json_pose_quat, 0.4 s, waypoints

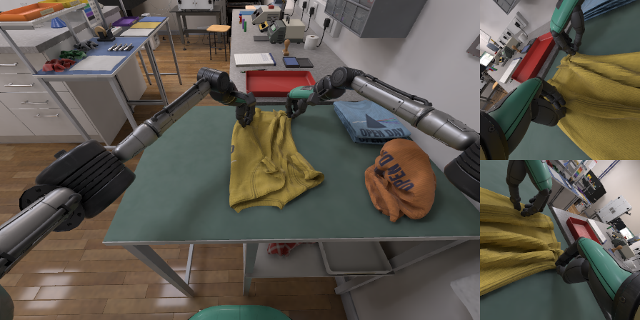R 704 -186 925, 15 3 -99, 75 65 14, 0, tips 11 46 122, 17 56 126, 4 56 127, -13 48 122, -27 50 110. L 670 -18 919, 4 -3 -100, -77 63 -5, 2, tips 15 -40 123, 21 -57 125, 4 -56 125, -12 -53 122, -28 -55 109. Base. Head 0 42. Camera 124 0 1325, 68 0 -74, 0 -100 0
{"right": {"position": [0.704, -0.186, 0.925], "rotation": [0.061, 0.417, 0.906, 0.047], "gripper": 0.000, "thumb": [0.011, 0.046, 0.122], "index": [0.017, 0.056, 0.126], "middle": [0.004, 0.056, 0.127], "ring": [-0.013, 0.048, 0.122], "little": [-0.027, 0.050, 0.110]}, "left": {"position": [0.670, -0.018, 0.919], "rotation": [0.012, -0.427, 0.904, -0.022], "gripper": 0.002, "thumb": [0.015, -0.040, 0.123], "index": [0.021, -0.057, 0.125], "middle": [0.004, -0.056, 0.125], "ring": [-0.012, -0.053, 0.122], "little": [-0.028, -0.055, 0.109]}, "base": [0.000, 0.000, 0.000], "head": [-0.001, 0.732]}

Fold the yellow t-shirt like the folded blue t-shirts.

{"right": {"position": [0.704, -0.198, 0.924], "rotation": [0.063, 0.415, 0.907, 0.043], "thumb": [0.019, 0.068, 0.111], "index": [0.019, 0.037, 0.118], "middle": [0.005, 0.044, 0.121]}, "left": {"rotation": [0.012, -0.427, 0.904, -0.021], "gripper": 0.006, "thumb": [0.015, -0.035, 0.124], "index": [0.021, -0.058, 0.125], "middle": [0.004, -0.057, 0.125], "ring": [-0.012, -0.052, 0.122]}, "head": [-0.001, 0.734]}
